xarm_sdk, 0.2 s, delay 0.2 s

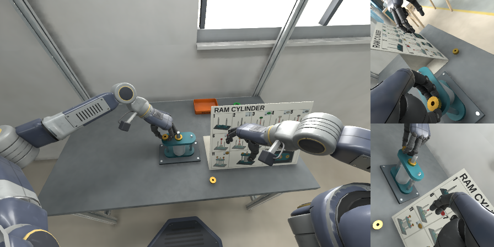R 346 -220 202, 0 0 -100, 86 50 0, 76, tips 14 1 124, 23 93 126, 6 93 126, -10 40 66, -22 39 59. L 455 52 154, 0 1 -100, 16 99 1, 20, tips 15 -31 123, 24 -64 124, 6 -67 125, -10 -41 57, -21 -41 52. Base. Head -5 50. Camera 109 -6 647, 64 -6 -77, -9 -100 0
right.set_servo_cartesian([346.3, -220.5, 202.0, -179.8, -0.1, 120.1])
right.set_gripper_position(675)
right.move_thumb(14.5, 1.4, 124.2)
right.move_index(23.4, 92.5, 125.7)
right.move_middle(6.5, 92.6, 125.6)
right.move_ring(-9.8, 39.8, 66.2)
right.move_little(-21.6, 39.4, 59.1)
left.set_servo_cartesian([455.1, 52.0, 154.4, 179.6, 0.1, 170.7])
left.set_gripper_position(174)
left.move_thumb(14.7, -31.0, 123.5)
left.move_index(24.2, -64.5, 124.3)
left.move_middle(6.5, -67.0, 125.1)
left.move_ring(-9.6, -41.1, 57.0)
left.move_little(-21.5, -41.1, 51.8)
base.move(0.0, 0.0, 0.0)
head.move(-4.9, 49.9)

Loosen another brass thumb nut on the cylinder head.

right.set_servo_cartesian([347.0, -221.1, 201.4, -179.8, -0.2, 120.1])
right.move_thumb(14.5, 1.5, 124.2)
right.move_index(23.4, 92.7, 125.7)
right.move_middle(6.4, 92.8, 125.6)
right.move_ring(-9.8, 39.8, 66.4)
right.move_little(-21.5, 39.4, 59.1)
left.set_servo_cartesian([456.0, 50.7, 154.4, 179.8, 0.3, 206.5])
left.set_gripper_position(44)
left.move_thumb(16.1, -47.6, 118.5)
left.move_index(22.9, -58.8, 122.5)
left.move_middle(5.5, -57.8, 122.1)
left.move_ring(-10.4, -42.8, 55.9)
left.move_little(-21.1, -41.1, 51.9)
